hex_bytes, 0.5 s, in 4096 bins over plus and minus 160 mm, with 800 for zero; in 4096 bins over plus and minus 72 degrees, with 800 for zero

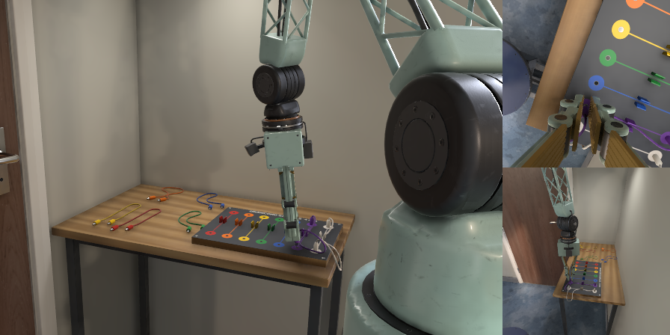R 108 422 1047, 14 99 -2, 8 1 100, 9. Base. Camera 1284, 1 25 97, 100 -3 0

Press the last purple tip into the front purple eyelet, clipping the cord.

7F980085E800800800FFF800800800
